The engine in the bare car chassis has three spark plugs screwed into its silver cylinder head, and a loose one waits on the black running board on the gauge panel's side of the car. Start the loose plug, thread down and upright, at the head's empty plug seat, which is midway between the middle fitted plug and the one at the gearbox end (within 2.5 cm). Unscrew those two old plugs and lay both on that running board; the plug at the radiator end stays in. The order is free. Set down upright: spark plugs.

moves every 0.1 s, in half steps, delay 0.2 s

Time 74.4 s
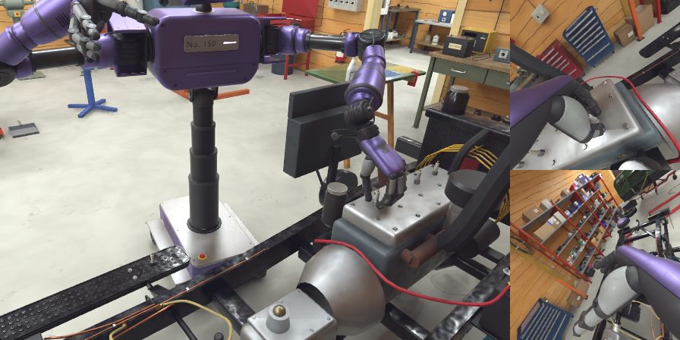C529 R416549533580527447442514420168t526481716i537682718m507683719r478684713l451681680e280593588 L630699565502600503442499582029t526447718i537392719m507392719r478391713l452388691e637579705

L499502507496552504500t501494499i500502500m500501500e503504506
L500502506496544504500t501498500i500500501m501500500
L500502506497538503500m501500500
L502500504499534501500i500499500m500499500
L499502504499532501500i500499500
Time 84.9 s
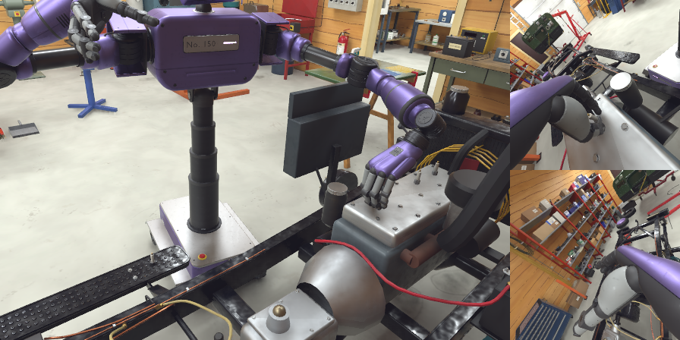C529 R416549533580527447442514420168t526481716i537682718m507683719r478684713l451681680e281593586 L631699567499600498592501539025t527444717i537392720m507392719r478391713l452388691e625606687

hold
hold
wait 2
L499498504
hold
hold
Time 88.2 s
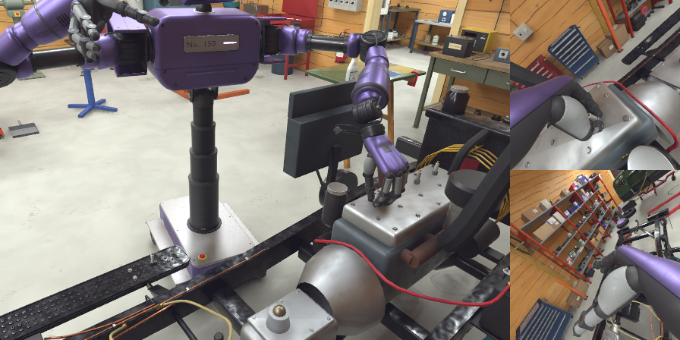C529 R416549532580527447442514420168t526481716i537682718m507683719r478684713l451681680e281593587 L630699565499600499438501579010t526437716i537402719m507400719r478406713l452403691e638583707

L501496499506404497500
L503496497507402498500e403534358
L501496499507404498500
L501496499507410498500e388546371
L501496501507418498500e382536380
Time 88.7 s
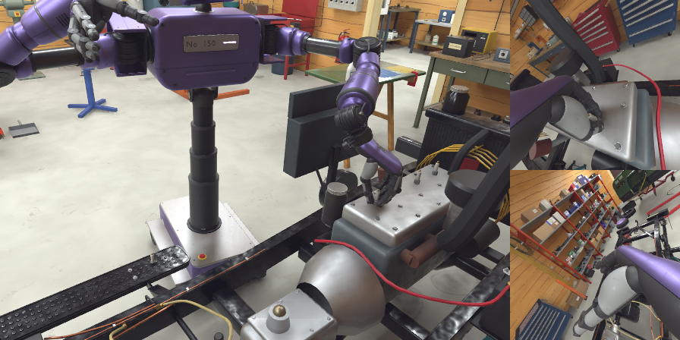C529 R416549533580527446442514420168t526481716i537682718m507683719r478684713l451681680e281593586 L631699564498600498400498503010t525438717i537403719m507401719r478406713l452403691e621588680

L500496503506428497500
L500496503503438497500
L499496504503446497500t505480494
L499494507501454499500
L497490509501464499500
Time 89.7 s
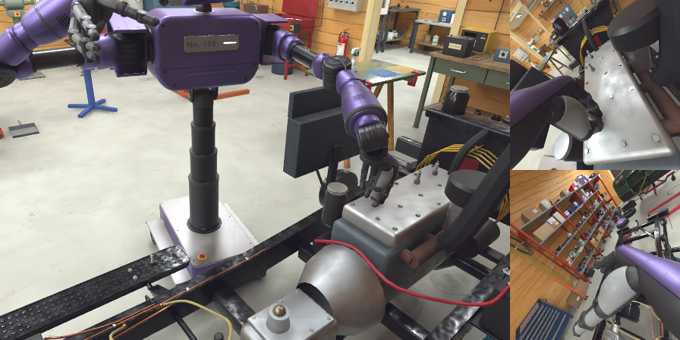C529 R416549532580527446442514420168t526481716i537682718m507683719r478684713l451681680e281593587 L632699564499600501441500419009t526436716i537404719m506399720r478406713l452403691e591600654

L497498509499514501500t499500500i500501500m500500501
L497498506499524501500t499502500i500499500m500498500r500498500l500498500
L497500506500534503500t500503500i500497500m500497500r500497500l500497500e507496504
L494500503502546504500t500503499i500495500m500496499r500495500l500495500
L494498503502556504500t500505500i500491500m500494499r500490500l500490500
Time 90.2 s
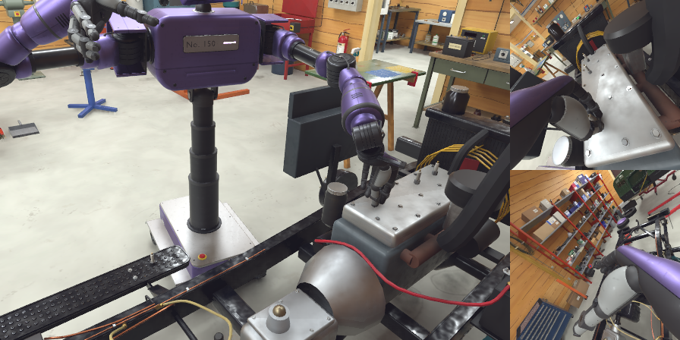C529 R416549533580527447442514420168t526481716i537682718m507683719r478684713l451681680e280593587 L632699564501600500430501428013t526439717i537403719m506397721r478405713l452402691e599596659

L493498504500564503500t500506500i500492500m500496499r500488500l500489500
L495500506500570503500t500502501r500491500l500491500e551482548
L492500506502580504500m501500500e557480559
L492498506502590504500e566482575
L493498507500596506500e570486587
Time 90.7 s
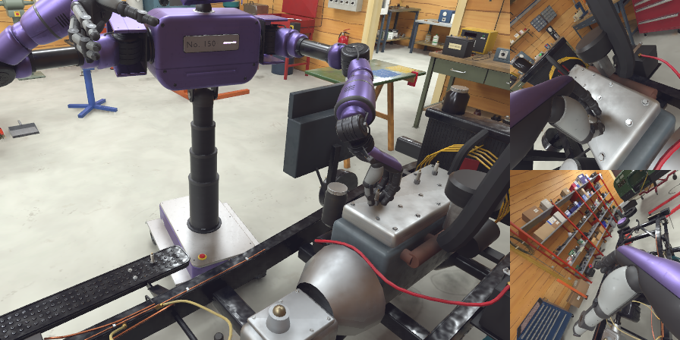C529 R416549533581527447442514419168t526481716i537682718m507683719r478684713l451681680e280593588 L632699564502600500404502473027t526445717i537393719m506391719r478392713l452389691e613588671

L495498509500600506500e569492597
L496496510497598506500e563506594
L496496510497588506500e550510585
L497498509496576504500e536514567
L499494507495566506500e524516544
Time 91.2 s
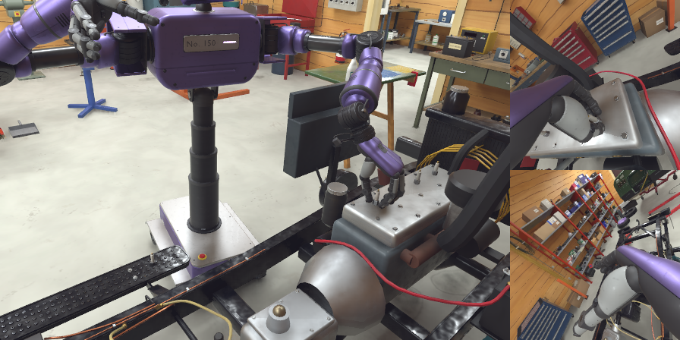C529 R416549533580527447442514420168t526481716i537682718m507683719r478684713l451681680e280593587 L630699565502600503426500567026t526444717i537392719m507392719r478391713l452388691e635581702

L499498510497556506500
L500496506496548504500
L500496506496544504500
L500498506496540504500e500522494
L502496504494536503500
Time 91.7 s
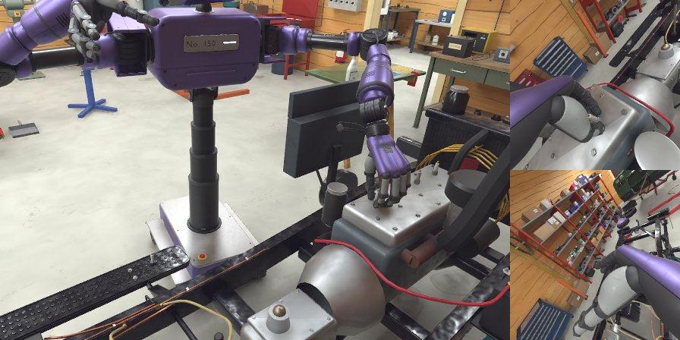C529 R416549533580527447442514420168t526481716i537682718m507683719r478684713l451681680e280593587 L630699566502600502476498597025t526444717i537393719m507392719r478391713l452388691e640581714

L502496504496532502500
L500498506499532501500
L499498504500534503500
L499498504500534503500
L499498504499536501500
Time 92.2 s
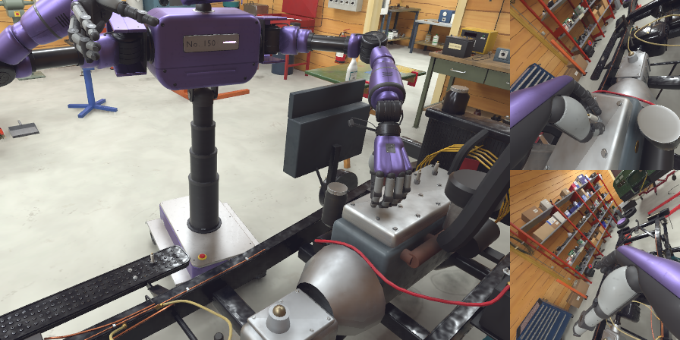C529 R416549533580527447442514420168t526481716i537682718m507683719r478684713l451681680e280593587 L630699566502600501508499600025t526444717i537393719m507392719r478391713l452388691e642585716

L499500504499540501500
L499500504500544503500e474560443
L499500504500548503500
L500498503501554501500
L499500504501558501500
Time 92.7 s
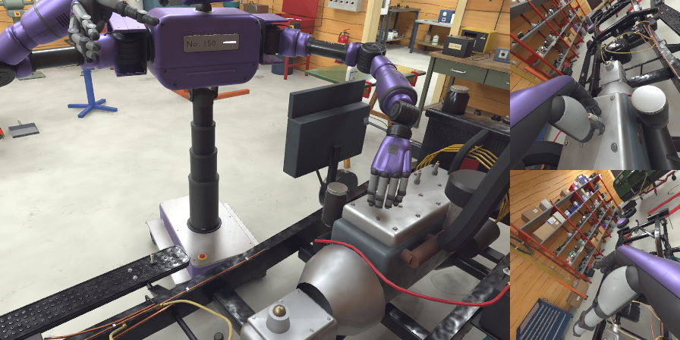C529 R416549533580527447442514420168t526481716i537682718m507683719r478684713l451681680e280593587 L630699566502600500546499589025t526444717i537393719m507392719r478391713l452388691e640597713

L497500503504558501500e425536373
L496502504504554501500
L496498504504544498500
L495496506506530497500
L495498506506516497500
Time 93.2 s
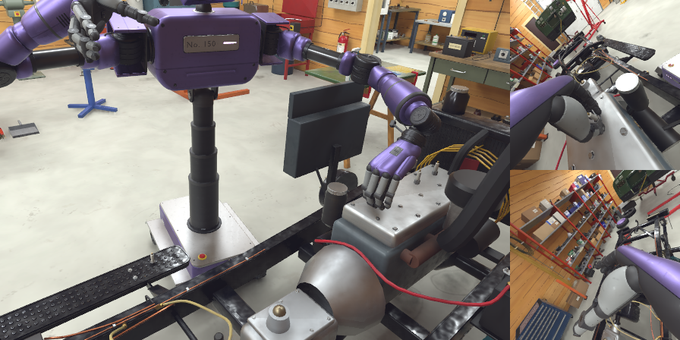C529 R416550532580527446442514420168t526481716i537682718m507683719r478684713l451681680e281593586 L631699566499600497587502549025t526444717i537393719m507392719r478391713l452388691e628606692

R496496504
hold
hold
L496494504501494499500t500496500i500503500m500504500r500504500l500505500
L496494504500488500500i500504500m500505500r500505500l500506500
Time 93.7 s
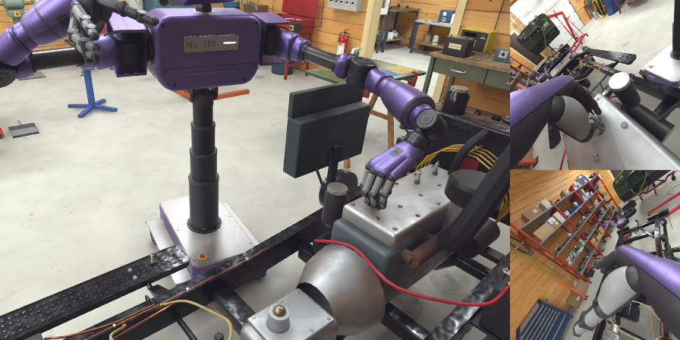C529 R416549532580527447442514420168t526481716i537682718m507683719r478684713l451681680e281593587 L631699567500600500592500539025t526444717i537393719m507392719r478391713l452388691e624606686

L499496504499484499500t500496500m500505500r500505500l500506500
L500498506497480500500t500501500i500504500m500505500r500505500l500506500e497506494
L497498503499470501500i500504500m500505500r500505500l500506500
L499494501497458500500i500504500m500505500r500505500l500506500
L497496503497448500500t501496499i500501499m500501499r500504500l500502500
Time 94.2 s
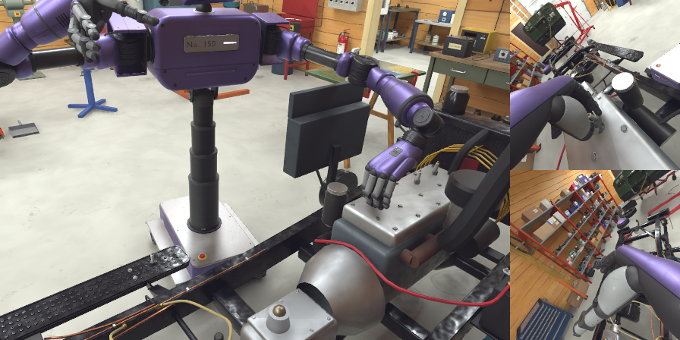C529 R416549533580527447442514420168t526481716i537682718m507683719r478684713l451681680e280592588 L631699567501600501586499552017t526441717i537397719m507398720r478398713l452396691e630604694

L499496504496442502500t502487497i499504498m500502498e529494551
L499496504494444503500t502479494i499507497m500504497
L497494503493448502500t502481494i499509497m500506497
L497494503494452500500t501482494i500510497m500507497e509478517
L497494500496456502500
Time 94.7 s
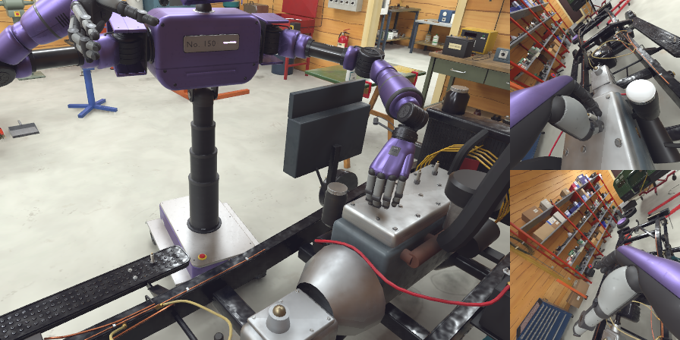C529 R416549533580527447442514420168t526481716i537682718m507683719r478684713l451681680e280593587 L630699566501600502554497584012t527437717i536400718m507399719r478403713l452399692e639599709

L497494500497462500500r500501500l500501500
L497494500497464500500
L497494500499466499500e489472474
R497498503 L497494500500468500500
L497494500501468499500
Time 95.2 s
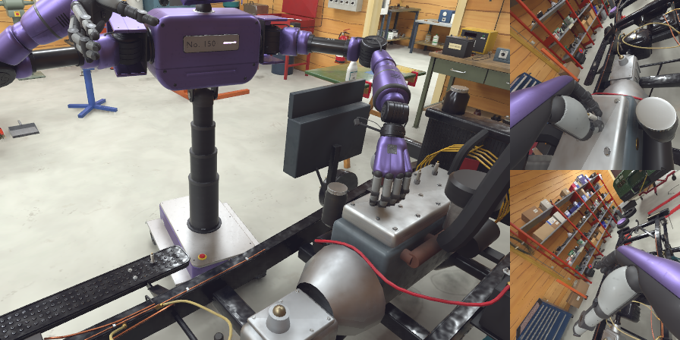C529 R416549533580527447442514420168t526481716i537682718m507683719r478684713l451681680e281593587 L630699566500600500511500599010t526436716i537401718m507400719r478403713l452400692e642585716

L496494499501466499500
L496494499500464497500e487508461
L497496500501460499500
L499496499501454499500
L497496497503448497500t503482495i499509497m501507498
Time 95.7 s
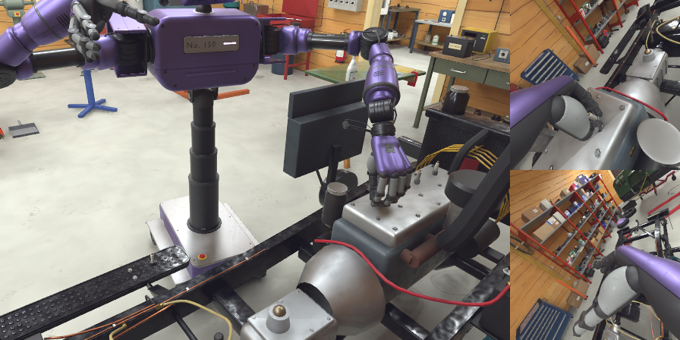C529 R416549533580527447442514420168t526481716i537682718m507683719r478684713l451681680e281593587 L630699566500600500477500597010t525436716i537401718m507400719r478404713l452400691e641580714

L498494496503440497500
L500494497503434497500
L500496497504422498500t503480494r500501500l500501500e447512396
L501496496504412498500
L501496496506406497500e417528366
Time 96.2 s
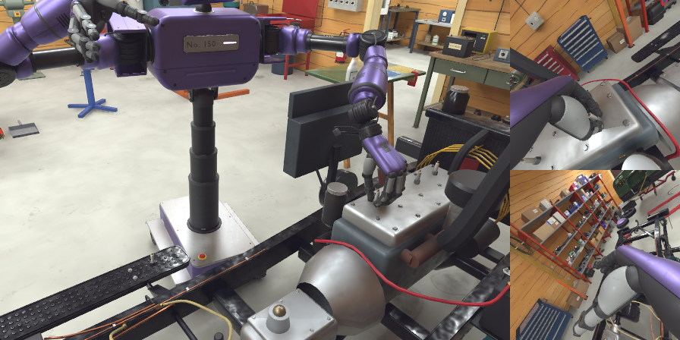C529 R416549533580527447442514420168t526481716i537682718m507683719r478684713l451681680e281593587 L630699565499600499428500569010t525437717i537401718m507400719r478404713l452400692e635582702

L501496496506402497500e403538358
L503496497507404498500
L503496497507410498500e388548371
L503496500506418497500e384544378
L501496501504428496500
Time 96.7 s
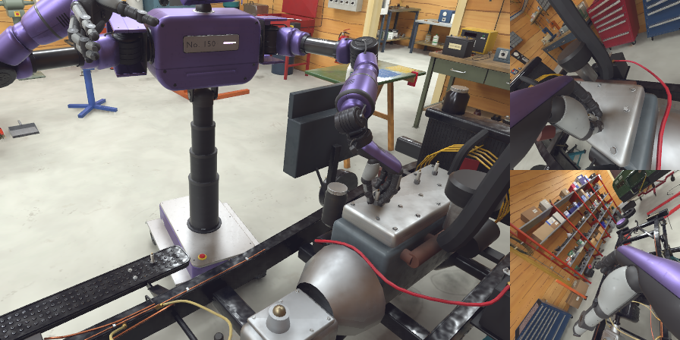C529 R415549532580527446441514420168t526481716i537682718m507683719r478684713l451681680e281593586 L631699565498600498401498485010t524437717i537402718m507400719r478405713l452401691e616587675

L501496501504438496500
L502496504503446497500
L500494506501454499500
L500490508501464499500
L499488510501476499500
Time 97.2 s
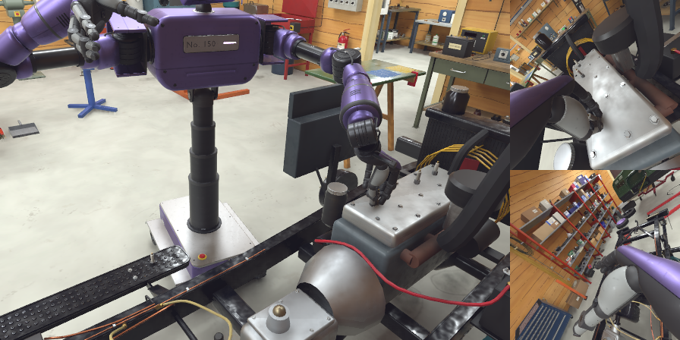C529 R416549532580527446441514420168t526481716i537682718m507683719r478684713l451681680e281593586 L631699564499600500426499433010t523437717i537402718m507399720r478405713l452401691e600595660

hold
hold
L498488511499502499500
Lt505481494m501509495
L499490510
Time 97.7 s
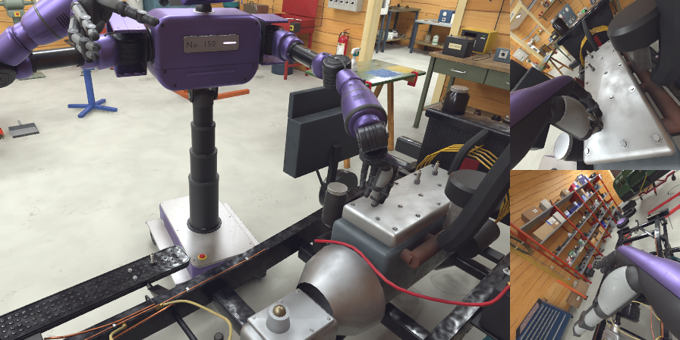C529 R416549532580527447442514420168t526481716i537682718m507683719r478684713l451681680e281593587 L631699564499600501441500419010t524436717i537402718m507399720r478405713l452401691e591599654

L500492508501504501500t502490497i499504499m500505498
L500496508501508501500t499500500i500500501m500500501e455516478
L499498507500518500500t500502500i500499500m500498500r500498500l500498500
L499498504500528500500t500502500i500497500m500497500r500497500l500497500
L499500504500540503500t501503499i500496499m500497499r500495500l500495500
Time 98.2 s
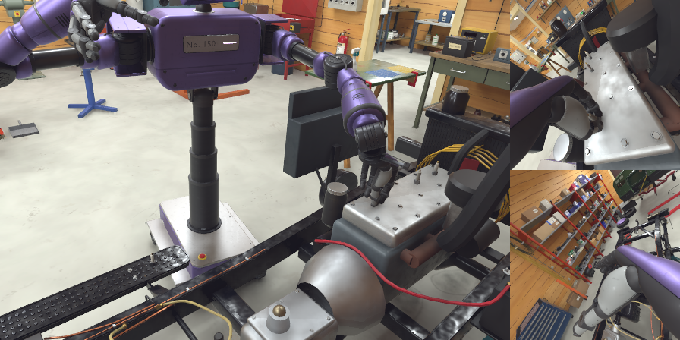C529 R416549532580527447442514420168t526481716i537682718m507683719r478684713l451681680e280593587 L632699564500600500437500422012t524438717i537402719m507398721r478405713l452401691e595596656

L494500503500552503500t501505500i500494500m500494500r500490500l500490500
L494498503500560503500t502506500i500494500m500495499r500490500l500489500e539480531
L495498506500568503500t502503501i500496501m500498499
L495494506500574503500i500497501r500497500
L495496506502584504500e562484566
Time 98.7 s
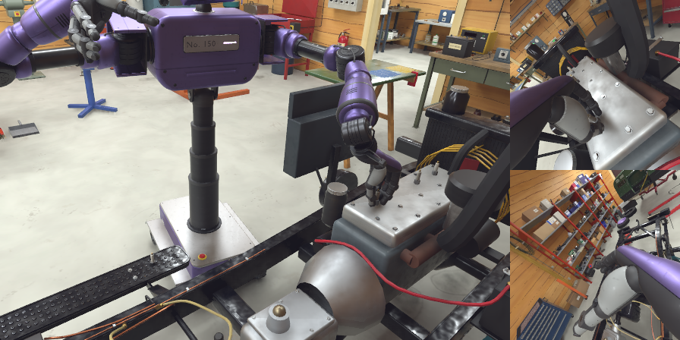C529 R416549533580527447442514420168t526481716i537682718m507683719r478684713l451681680e280593587 L631699564501600500408501460025t525444717i537394718m507391720r478393713l452389691e611587669

L495498506502594504500e565480577
L496496507499600504500e570486589
L495496509499600504500l500501500e566502597
L496496510497592506500e556510587
L497498509497582506500e541512571
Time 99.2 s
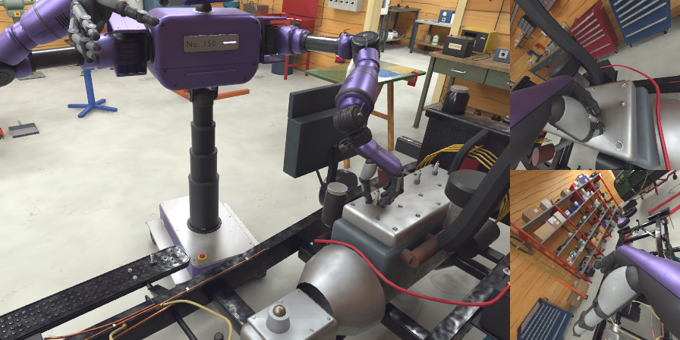C529 R416549533581527447443514419168t526481716i537682718m507683719r478684713l451681680e280593588 L630699564502600502411501545026t526444718i537393719m507392719r478391713l452387691e630579694

L499494507495570506500e530516556
L500496508496560504500
L502496507496554504500
L503496506496548504500e503510506
L503496506496542504500
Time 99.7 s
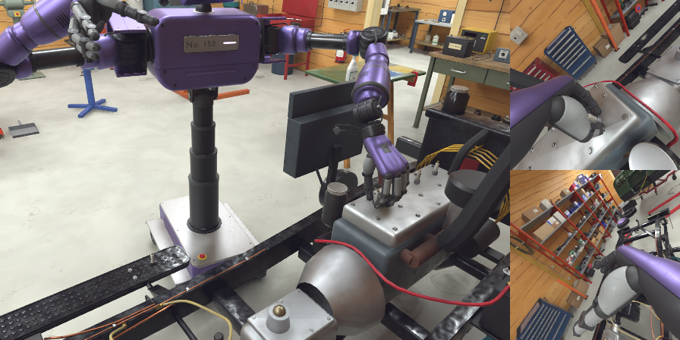C529 R416549533580527447442514420168t526481716i537682718m507683719r478684713l451681680e280593587 L629699566502600503463498593026t526444718i537393719m507392719r478391713l452388691e639579711

Re519510482 L503494503496536502500e498520490
L502498504496534502500
L502498504499532501500
L502496504499532501500
L500496503497534503500
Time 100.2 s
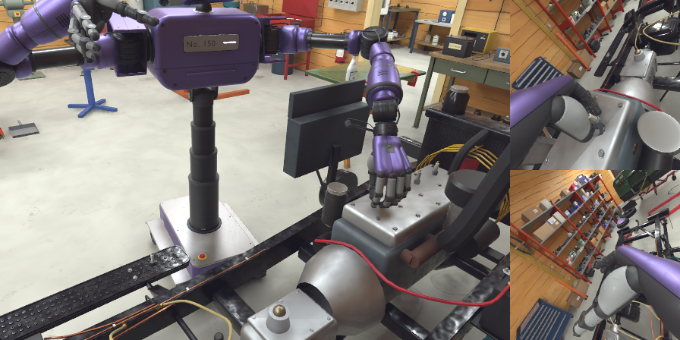C529 R416549533580527447442514420168t526481716i537682718m507683719r478684713l451681680e280593587 L630699566501600501503499600026t526444718i537393719m507392719r478391713l452388691e641581714

L500498506499536501500
L500500506500538503500
L500498503500542503500e478564450
L500500503500546503500
L499498504501552501500
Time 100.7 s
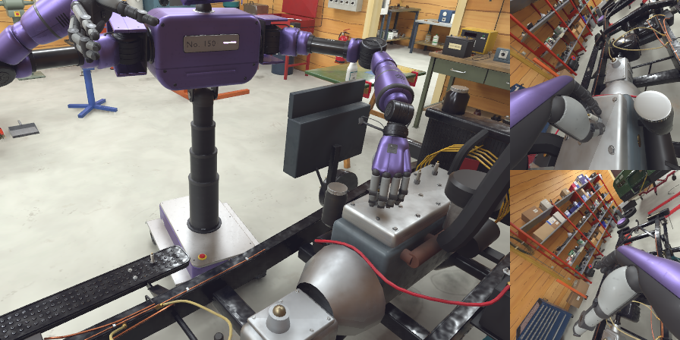C529 R416549533580527447442514420168t526481716i537682718m507683719r478684713l451681680e280593587 L630699566502600500534499594026t526444718i537393719m507392719r478391713l452388691e641592715

L500498506501556501500e448550397
L499500504501558501500
L499500504503556500500
L496502504506548500500
L495500506507536498500
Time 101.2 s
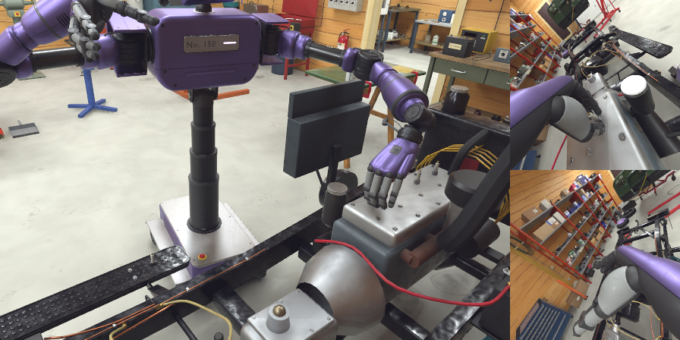C529 R416549533580527446442514420168t526481716i537682718m507683719r478684713l451681680e281593587 L631699566500600497580502560026t526444718i537392719m507392719r478391713l452388691e632604697

L493498507506522497500
hold
hold
hold
Lt500499500i500501500m500501500r500501500l500502500
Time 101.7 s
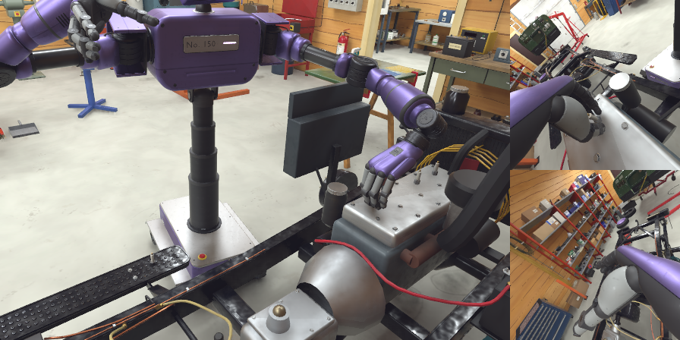C529 R416549533580527447442514420168t526481716i537682718m507683719r478684713l451681680e281593587 L631699567500600499592501539026t526444718i537392719m507392719r478391713l452388691e625605687

L497498503500496500500t500495500i500505500m500505500r500505500l500506500
L499496504500490500500
L499496504500484500500t500495500i500505500m500505500r500505500l500506500
L499496504499480499500t500495500i500505500m500505500r500505500l500506500e495504490
L497498503497470500500i499500500m500505500r500505500l500506500
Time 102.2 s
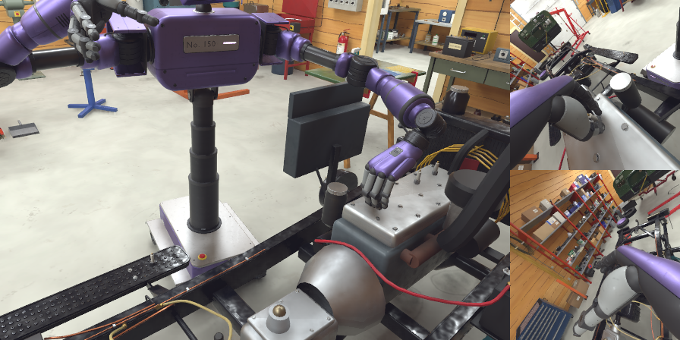C529 R416549532580527447442514420168t526481716i537682718m507683719r478684713l451681680e280593587 L631699567500600500590499544017t526440718i537397719m507396719r478396713l452394691e627605689

L499496501497458500500t500501500i500499500m500501500r500505500l500506500
L497496503496448502500t501492497i499505498m501501499r500504500l500502500e528500543
L497496503496442502500t501483495i500510497m501503498
L497496503496442502500t502477492i499513496m501506497
L497494503494448500500t502479493m500507497e514480526
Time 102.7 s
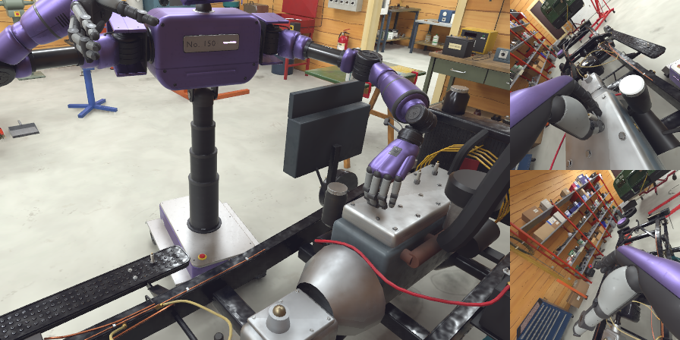C529 R416549533580527447442514420168t526481716i537682718m507683719r478684713l451681680e280593587 L631699567502600502567497574012t527437717i537399719m507398720r478403713l452401692e637599706

L496494502493454502500r500501500
L497494500494456500500
L497494500497460500500
L497494500499464499500e491470478
L499494499499466499500
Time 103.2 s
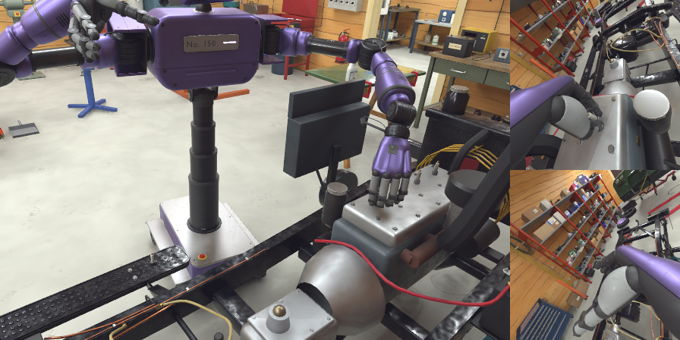C529 R416549533580527447442514420168t526481716i537682718m507683719r478684713l451681680e280593587 L630699566500600501525499597010t526436717i537400719m507399719r478404713l452401692e641587715

L499494499499468499500e483470462
L499494499501468499500
L497494500501468499500e485494464
Re515508487 L497494497500464497500e487516466
L499494499500460497500
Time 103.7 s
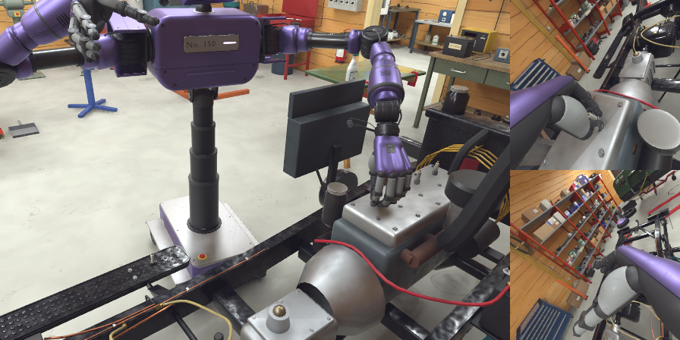C529 R416549533580527447442514420168t526481716i537682718m507683719r478684713l451681680e281593587 L630699566499600500492500600010t526436717i537400719m507399719r478404713l452401692e640577714

L499496499501456499500e487534461
L497496497503450497500
L500494497503442497500
L500494497501434499500
L501494496503422497500
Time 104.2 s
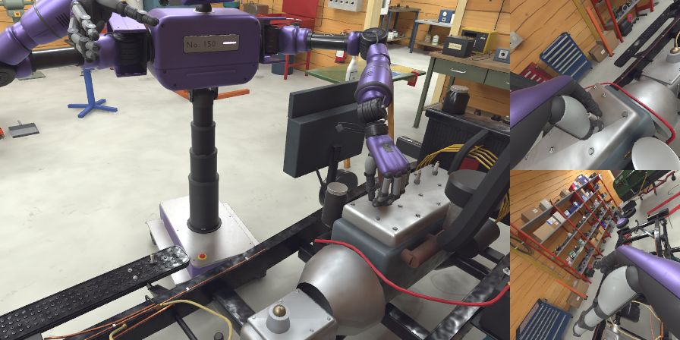C529 R416549533580527447442514420168t526481716i537682718m507683719r478684713l451681680e280593587 L630699566499600500450500586010t526436717i537401719m507399719r478404713l452401692e639580709

L503494494504412498500e433522378
Re519516482 L503496494506404497500e414522360
L504494496506400497500t504479493
L503494497506402497500e393544360
L504496498507410498500
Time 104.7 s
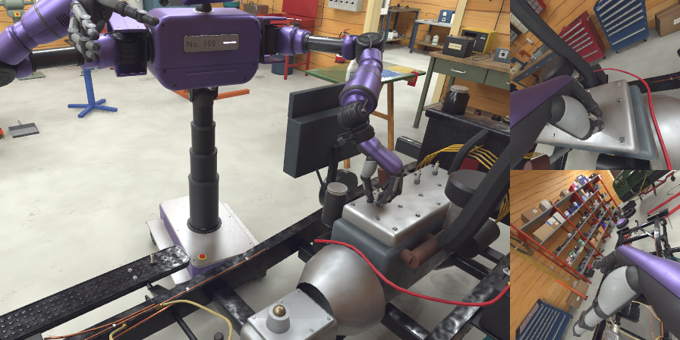C529 R416549533580527446442514420168t526481716i537682718m507683719r478684713l451681680e281593587 L630699565498600498405499531010t525437717i537402719m507400719r478404713l452401692e629583691

L503496500506420497500e387546381
L503494500506426497500
L503494503504436496500
L502494504503446497500
L502492507501456496500
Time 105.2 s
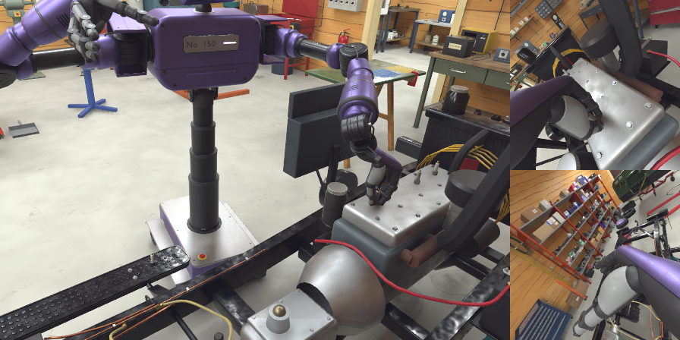C529 R415549532580527446441514420168t526481716i537682718m507683719r478684713l451681680e281593586 L631699564498600500417498444010t525436717i537402719m507399719r478405713l452401692e603593663

L500488508500464497500
L499486510500476497500t506479494m501508497
hold
hold
hold
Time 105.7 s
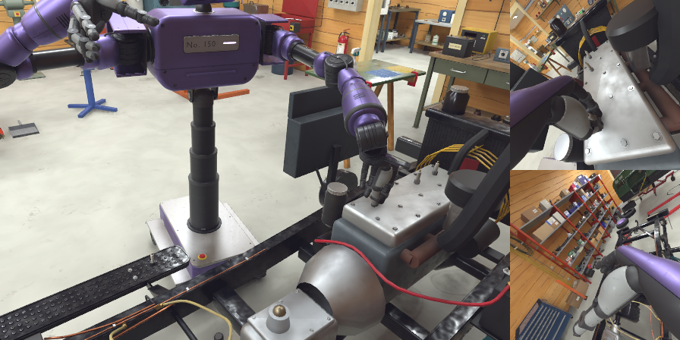C529 R416549532580527447442514420168t526481716i537682718m507683719r478684713l451681680e281593586 L631699564499600500441499419010t526436717i537401719m507399720r478405713l452401692e592599655

hold
L500492508500506500500t502490497i500505498m500504498
L502496507500514500500t500501500i500501500m500501500e465512479
Re516510485 L500496506501524501500t500502500i500499500m500498500r500498500l500498500
L500496503500534500500t500502500i500497500m500497500r500497500l500497500
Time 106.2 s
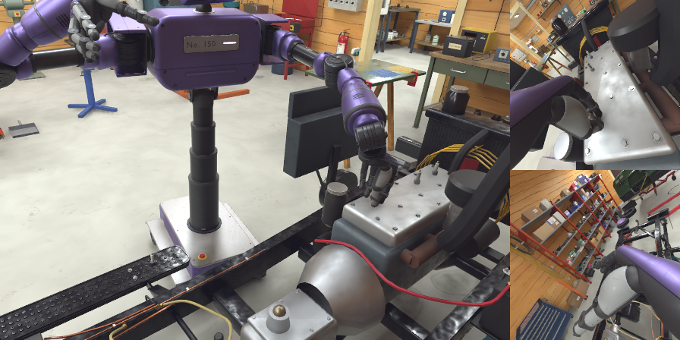C529 R416549532580527447442514420168t526481716i537682718m507683719r478684713l451681680e280593587 L631699564500600500438500422010t526436717i537400719m507399720r478405713l452401692e594597656

L497500503501546501500t500503500i500495500m500496500r500495500l500495500
L497498503500556503500t500505500i500493500m500494500r500489500l500490500e536484526
L496494504500564503500t500506500r500490500l500490500
L495496506500570503500t500504500m500498499
L494496503500580503500t500501500e557478559
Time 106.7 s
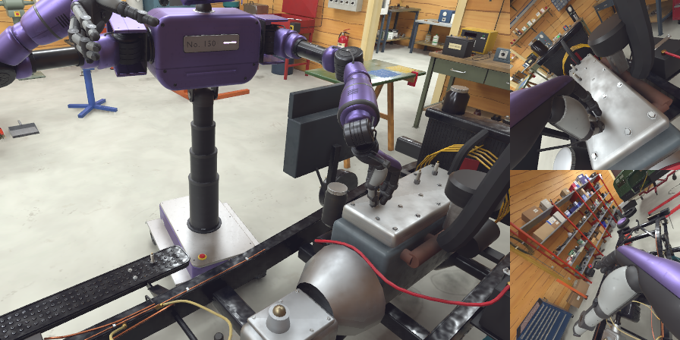C529 R416549532580527447442514420168t526481716i537682718m507683719r478684713l451681680e280593587 L631699564501600501411501454022t526442718i537394719m507393720r478396713l452392692e609588667

L496498504500590503500
L496496507499596504500e571484588
L495496509499600504500e568492594
L496496507497598506500e561504593
L497496509497588506500e548510580
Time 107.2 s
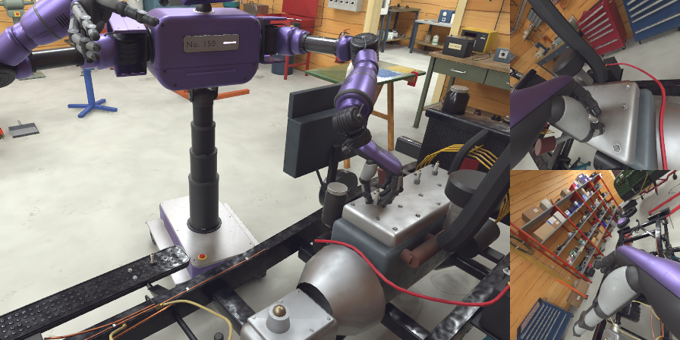C529 R416549532581527447442514419168t526481716i537682718m507683719r478684713l451681680e280593587 L630699564502600502403501526026t526444718i537393719m507392719r478391713l452388692e625580686

L500494508496576504500e535512562
L500494506496566504500
L500494506496556504500
L502496507496548504500
L503496506496542504500
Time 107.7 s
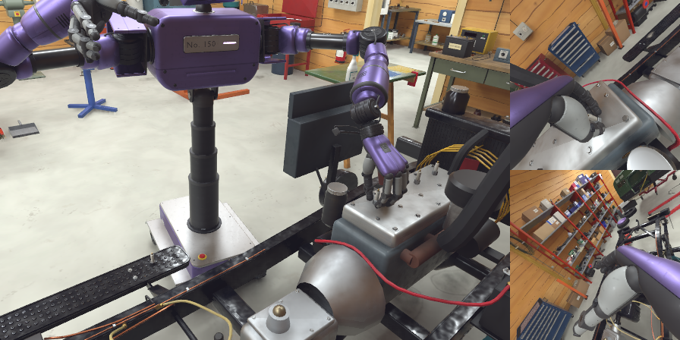C529 R416549533580527447442514420168t526481716i537682718m507683719r478684713l451681680e281593587 L629699565502600503459498591026t526444718i537393719m507392719r478391713l452388692e639578710

L503496506496538504500e500522497
L503496503496536502500
L501494501496534502500
L502498504499532501500
L502498504499532501500
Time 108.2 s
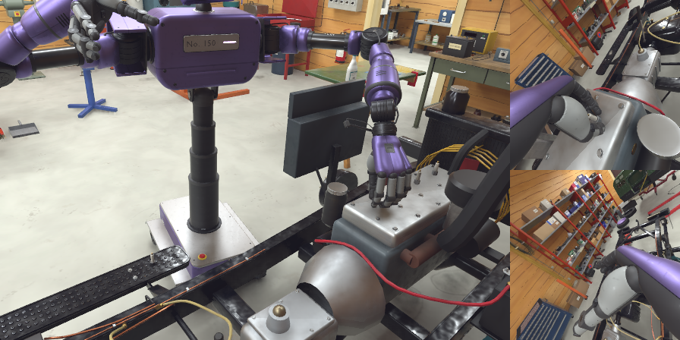C529 R416549533580527447442514420168t526481716i537682718m507683719r478684713l451681680e280593587 L630699566502600501499499600026t526444718i537393719m507392719r478391713l452388692e641582715

L502498504497534503500
L500498506497536503500
L500498506500540503500
L500498503501544501500e474558440
L500500503501550501500
